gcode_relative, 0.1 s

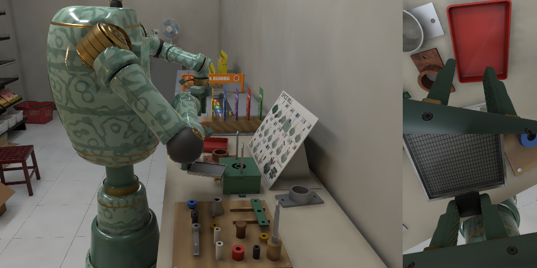R 239 -58 927, -1 0 -100, -32 -95 1, 27. L 307 330 999, 1 0 -100, 49 87 0, 36. Base. Camera 242 -1132 1431, 4 94 -34, 100 -4 0

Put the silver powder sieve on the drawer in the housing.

T1 G91 G1 X-6.7 Y17.6 Z-9.9 A0.2 B0.0 C6.0 S0.4
